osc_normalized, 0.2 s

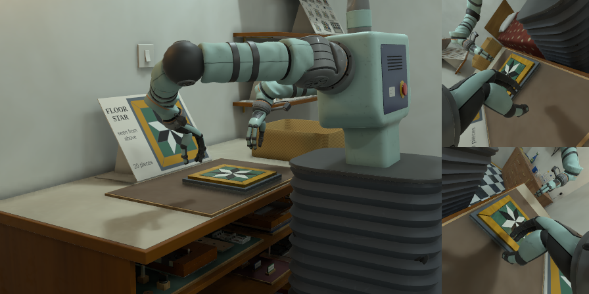R 418 -151 109, 0 0 -100, 0 100 0, 33, tips 13 17 104, 20 62 105, 6 62 105. L 419 211 122, 0 -1 -100, 17 99 -1, 32, tips 12 -17 104, 20 -62 106, 5 -62 105. Base. Camera -440 1390 423, 54 -83 -18, -84 -54 0

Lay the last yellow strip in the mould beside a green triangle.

[0.000, -0.228, 0.044, 0.000, 0.000, 0.000, 0.19, 0.000, 0.000, 0.000, 0.000, 0.000, 0.000, 0.000, 0.000, 0.000, 0.000, -0.002, 0.000, 0.000, 0.000, 0.000, 0.19, 0.000, 0.000, 0.000, 0.000, 0.000, 0.000, 0.000, 0.000, 0.000, 0.000, 0.000, 0.000]
